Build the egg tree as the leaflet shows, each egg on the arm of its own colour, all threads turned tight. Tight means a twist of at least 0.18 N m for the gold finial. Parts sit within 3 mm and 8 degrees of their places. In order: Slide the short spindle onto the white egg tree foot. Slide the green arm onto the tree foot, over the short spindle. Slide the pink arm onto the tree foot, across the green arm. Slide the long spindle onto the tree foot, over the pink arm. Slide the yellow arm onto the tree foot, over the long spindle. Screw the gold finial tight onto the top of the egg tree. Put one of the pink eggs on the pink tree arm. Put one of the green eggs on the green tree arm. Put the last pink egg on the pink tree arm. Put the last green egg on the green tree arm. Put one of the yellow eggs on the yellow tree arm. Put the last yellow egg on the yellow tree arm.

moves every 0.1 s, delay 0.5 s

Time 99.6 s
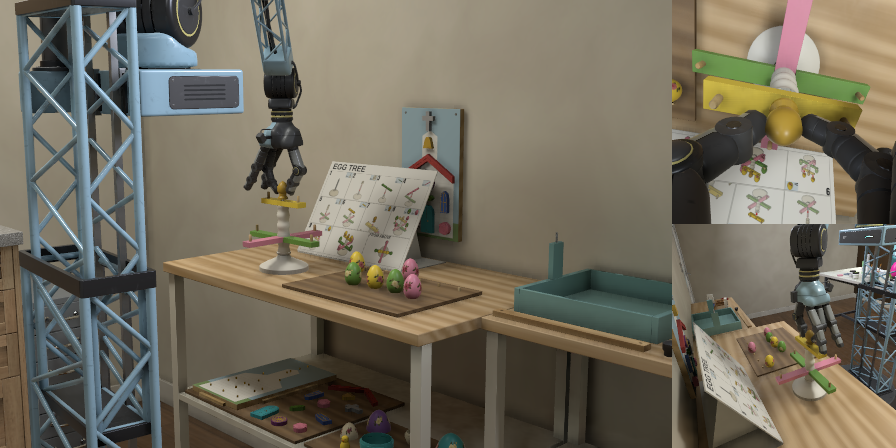C509 R464577856500600500428500569024t500475675i530603673m500522678r470595677e450418782

R498500499500555500500
R498501499500553500500
R498500500500553500500
R498500500500553500500
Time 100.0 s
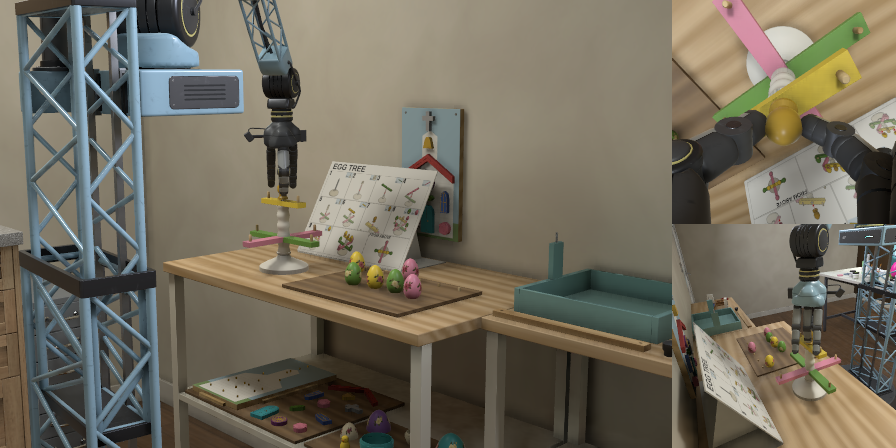C509 R464577855500600500511500599025t500475675i530603673m500522678r470595677e436419785

R498500500500552500500
R498500501501551500500
R498500501501550500500e474510504
R498500501501549501500
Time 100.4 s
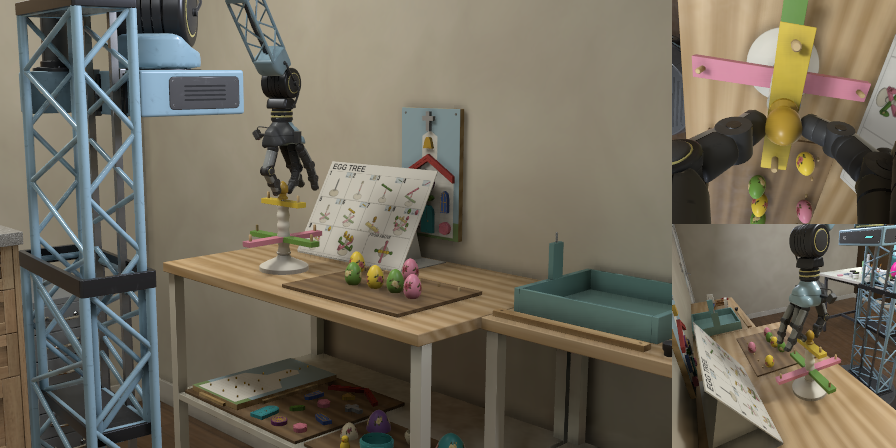C509 R464577855500600500572500569025t500475675i530603673m500523678r470595677e427420787

R498500501500548501500
R498500501500548501500e477514504
R498501501500547500500e472518504
R498500501500546500500
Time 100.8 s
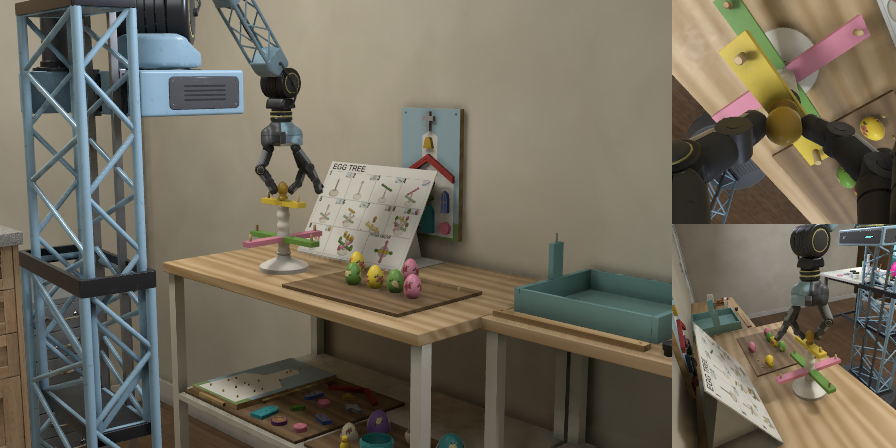C509 R464577855500600500600500501025t500475675i530603673m500523678r470595677e417424789

R498500501500546500500e480515503
R499500501501540500500
R499500501501529500500
R499500501500516501500t500503499i500502499m500495498
